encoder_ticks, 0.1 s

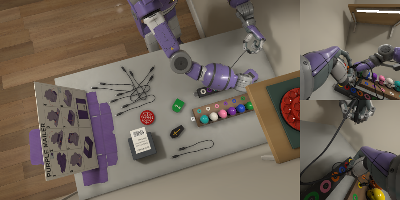R joints 82 6 -68 52 89 -58 -63, 557 94 66, 8 8 -99, -4 100 7, 0, tips 14 37 125, 16 56 127, 6 45 64, -10 43 56. L joints 9 39 -10 126 12 -21 71, 475 154 175, 52 -68 -52, -84 -32 -43, 0, tips 20 -35 107, 24 -54 108, 7 -45 63, -10 -43 56. Torso joints 468. Base. Camera 560 -536 1181, -18 14 -97, 59 81 1
2984,2114,1275,2639,3063,1388,1334,0,14,37,125,16,56,127,6,45,64,-10,43,56,2150,2493,1939,3477,2188,1811,2861,0,20,-35,107,24,-54,108,7,-45,63,-10,-43,56,468,0,0,2048

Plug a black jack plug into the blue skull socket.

2984,2121,1272,2664,3055,1389,1355,0,17,58,117,20,34,118,6,45,63,-10,43,56,2149,2493,1939,3477,2188,1811,2861,0,21,-45,102,21,-45,102,7,-45,63,-10,-43,56,468,0,0,2048
